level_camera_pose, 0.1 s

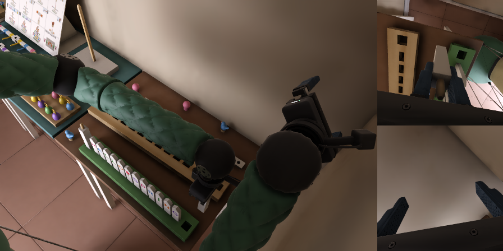R 286 420 344, 60 32 73, 46 61 -65, 110. L 86 750 296, 0 100 0, -61 0 -79, 23. Camera 919, 4 82 58, 100 -5 0
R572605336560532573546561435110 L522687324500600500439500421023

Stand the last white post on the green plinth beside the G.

L514690316500600500438500422000
